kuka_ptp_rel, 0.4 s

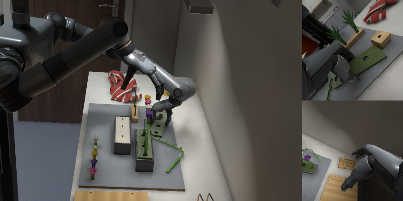R joints 73 81 -37 98 -99 88 -146, 560 -231 441, 0 0 -100, 100 0 0, 96, tips 17 -13 122, 29 106 123, 6 107 125, -18 107 121. L joints 67 32 -75 44 99 -106 -156, 581 262 31, 1 1 -100, 100 0 1, 53, tips 17 -12 124, 27 -82 125, 6 -82 125, -13 -41 65. Torso joints 726. Base. Camera 752 -1475 1092, -11 87 -48, 98 18 9

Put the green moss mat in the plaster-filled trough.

R: PTP_REL {A1 -0.03, A2 0.08, A3 0.04, A4 0.09, A5 0.05, A6 0.00, A7 0.03}
L: PTP_REL {A1 0.70, A2 2.55, A3 1.28, A4 4.49, A5 1.21, A6 -1.29, A7 3.58}
L: GRIP(37.1)
L: SET_thumb({thumb_x -0.2, thumb_y -0.5, thumb_z 0.2})
L: SET_index({index_x 0.0, index_y 1.1, index_z -0.9})
L: SET_middle({middle_x 0.0, middle_y 2.7, middle_z -0.2})
L: SET_ring({ring_x -0.1, ring_y -0.1, ring_z -4.2})
